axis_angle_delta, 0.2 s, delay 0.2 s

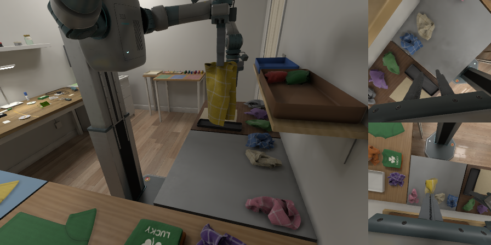R 530 -115 1275, 1 0 -100, 0 100 0, 2. L 560 192 1062, 0 0 -100, -64 -77 0, 41. Camera 591 -769 1377, -27 85 -46, 96 28 -5

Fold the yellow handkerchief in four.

right position: 1.7 -1.9 7.4; rotation: -0.20 -0.98 -0.06 1.3; gripper: 0.0
left position: 0.0 0.0 0.0
